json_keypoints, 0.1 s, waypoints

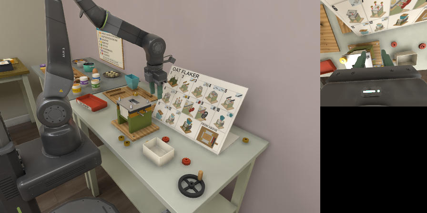R 459 -135 1052, 12 6 -99, -7 -99 -7, 46. Base. Camera -84 -776 1431, 59 66 -47, 76 -66 2
{"arm": {"points": [445.1, -142.9, 1170.6, 461.4, -102.7, 1054.1, 456.6, -167.9, 1049.3]}, "base": [0.0, 0.0, 0.000]}

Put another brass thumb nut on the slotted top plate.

{"arm": {"points": [455.1, -202.1, 1169.1, 477.1, -158.1, 1054.9, 477.1, -223.3, 1048.5]}, "base": [-0.1, 0.1, 0.000]}
